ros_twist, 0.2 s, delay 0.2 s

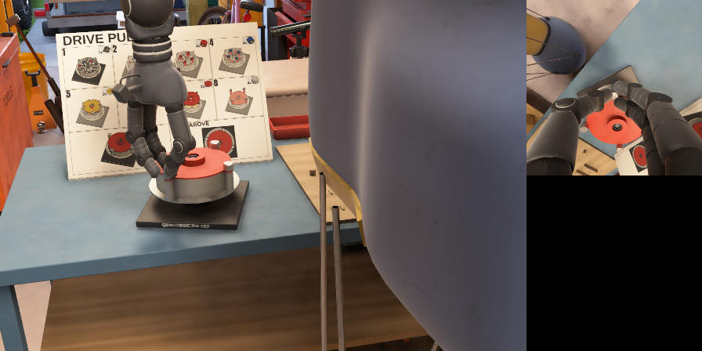R 541 287 118, 0 -1 -100, 82 57 -1, 2, tips 0 -15 177, 15 8 178, -15 10 178. Camera -428 410 534, 87 -26 -42, -30 -95 -2

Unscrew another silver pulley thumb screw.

twist: {linear: {x: -0.008, y: -0.005, z: 0.004}, angular: {x: 0.00, y: 0.00, z: 1.73}}
gripper: {position: 0.000}
thumb: {thumb_x: 0.000, thumb_y: 0.000, thumb_z: 0.000}
index: {index_x: 0.000, index_y: 0.000, index_z: 0.000}
middle: {middle_x: 0.000, middle_y: 0.000, middle_z: 0.000}
